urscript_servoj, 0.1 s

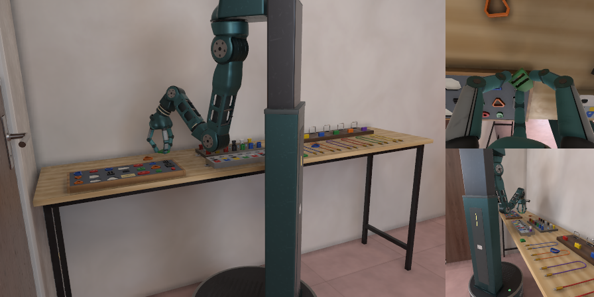R joints 21 8 128 22 -100 156, 418 -90 69, 0 -1 -100, -97 -23 0, 39, tips 0 -26 153, 25 14 152, -24 14 152. Torso joints 615. Base. Camera -294 1246 426, 30 -92 -24, -95 -31 -3
servoj([0.3708, 0.1353, 2.2394, 0.3757, -1.7533, 2.7216])
rq_move(188)
set_thumb([0.000, -0.026, 0.153])
set_index([0.025, 0.014, 0.152])
set_middle([-0.024, 0.014, 0.152])
set_torso([0.615])
set_base([0.000, 0.000, 0.0000])

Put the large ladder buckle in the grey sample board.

servoj([0.2334, 0.2221, 2.1119, 0.4818, -1.7706, 2.5957])
rq_move(195)
set_thumb([0.000, -0.024, 0.152])
set_index([0.023, 0.013, 0.152])
set_middle([-0.023, 0.013, 0.152])
set_base([0.000, 0.000, 0.0002])
